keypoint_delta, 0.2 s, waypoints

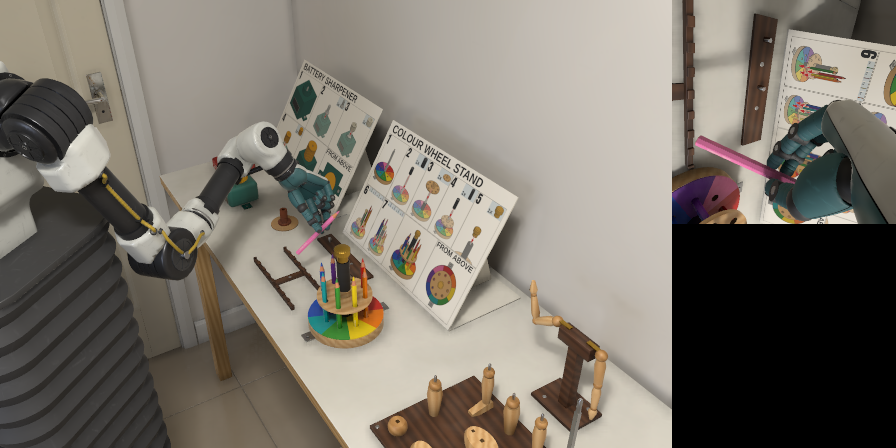R -73 806 1215, 40 68 -62, 45 44 78, 7, tips 15 35 125, 24 56 125, 7 57 125, -10 41 64, -21 39 57. Base. Camera 1746, -3 55 83, 100 5 0

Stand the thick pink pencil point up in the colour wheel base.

R506500500509480489510474479t500502499i500499500m500499500r500500500l500500500 B500500500
